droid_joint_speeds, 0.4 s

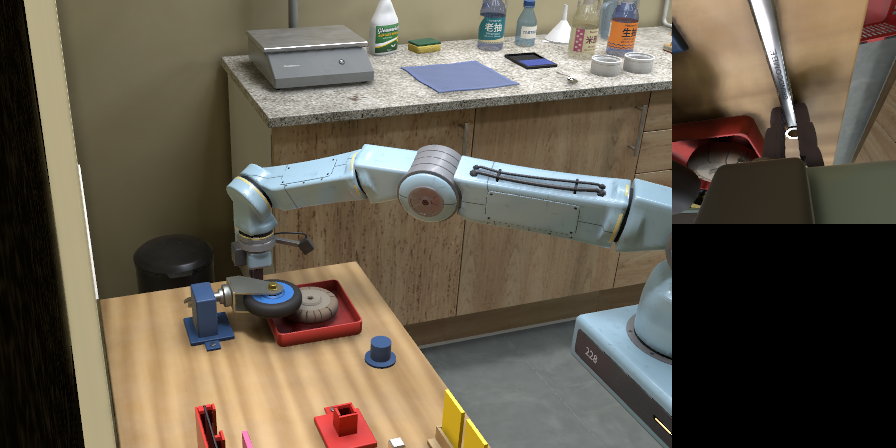R joints 35 82 -13 29 -10 82 -68, 631 -449 13, 1 0 -100, 4 -100 0, 12. Torso joints 546. Base. Camera 904 829 795, -28 -85 -45, -95 31 2

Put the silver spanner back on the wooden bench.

[0.01, 0.04, -0.01, -0.09, -0.03, 0.09, -0.02, 0.59, 0.000, 0.000, 0.000, 0.000]
